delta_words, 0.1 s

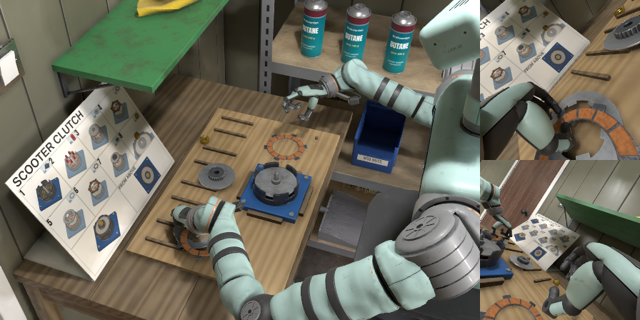R 138 929 1173, -52 76 -38, -80 -59 -8, 18, tips 13 18 90, 14 61 92, 5 36 63. L -132 1021 854, -7 98 18, 79 16 -59, 9, tips 14 -23 91, 15 -54 92, 5 -37 57. Base. Camera 1043, 0 68 73, 100 0 0

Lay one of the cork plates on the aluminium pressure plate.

R right 0t500500500i500500500m499500500 L up 12 close 9t500498499i500504498m500500500 B500500500
